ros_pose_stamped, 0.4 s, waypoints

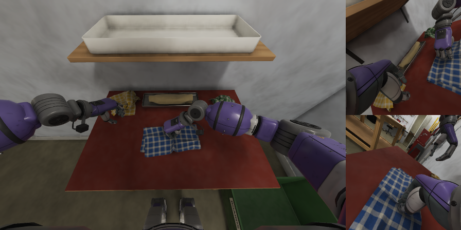R 356 6 16, 0 2 -100, -6 100 2, 0, tips 14 34 125, 21 47 125, 4 50 126, -13 47 122. L 390 247 138, 9 -5 -99, -85 52 -10, 25, tips 15 -27 124, 21 -66 125, 4 -67 125, -13 -67 122. Base. Head 0 54. Camera 96 0 568, 58 0 -81, 0 -100 0
right_pose: {position: {x: 0.3557, y: 0.0060, z: 0.0164}, orientation: {x: 0.031, y: -0.999, z: -0.009, w: 0.001}}
right_gripper: {position: 0.0000}
right_thumb: {thumb_x: 0.0144, thumb_y: 0.0342, thumb_z: 0.1250}
right_index: {index_x: 0.0210, index_y: 0.0474, index_z: 0.1246}
right_middle: {middle_x: 0.0040, middle_y: 0.0499, middle_z: 0.1255}
right_ring: {ring_x: -0.0129, ring_y: 0.0472, ring_z: 0.1220}
left_pose: {position: {x: 0.3895, y: 0.2475, z: 0.1380}, orientation: {x: -0.489, y: 0.871, z: -0.045, w: 0.026}}
left_gripper: {position: 0.0246}
left_thumb: {thumb_x: 0.0154, thumb_y: -0.0269, thumb_z: 0.1243}
left_index: {index_x: 0.0212, index_y: -0.0664, index_z: 0.1254}
left_middle: {middle_x: 0.0040, middle_y: -0.0665, middle_z: 0.1250}
left_ring: {ring_x: -0.0126, ring_y: -0.0666, ring_z: 0.1217}
base: {forward: 0.0000, left: 0.0000, turn_left: 0.000}
head: {pan: -0.001, tilt: 0.949}

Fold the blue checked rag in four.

right_pose: {position: {x: 0.3553, y: 0.0056, z: 0.0144}, orientation: {x: 0.031, y: -0.999, z: -0.010, w: 0.002}}
right_thumb: {thumb_x: 0.0173, thumb_y: 0.0601, thumb_z: 0.1150}
right_index: {index_x: 0.0192, index_y: 0.0369, index_z: 0.1195}
right_middle: {middle_x: 0.0042, middle_y: 0.0430, middle_z: 0.1215}
right_ring: {ring_x: -0.0129, ring_y: 0.0476, ring_z: 0.1216}
left_pose: {position: {x: 0.3898, y: 0.2476, z: 0.1379}, orientation: {x: -0.489, y: 0.871, z: -0.045, w: 0.026}}
left_gripper: {position: 0.0244}
left_thumb: {thumb_x: 0.0153, thumb_y: -0.0269, thumb_z: 0.1242}
left_index: {index_x: 0.0212, index_y: -0.0663, index_z: 0.1254}
left_middle: {middle_x: 0.0039, middle_y: -0.0671, middle_z: 0.1252}
left_ring: {ring_x: -0.0123, ring_y: -0.0669, ring_z: 0.1217}
base: {forward: -0.0003, left: 0.0000, turn_left: 0.000}
head: {pan: -0.002, tilt: 0.947}
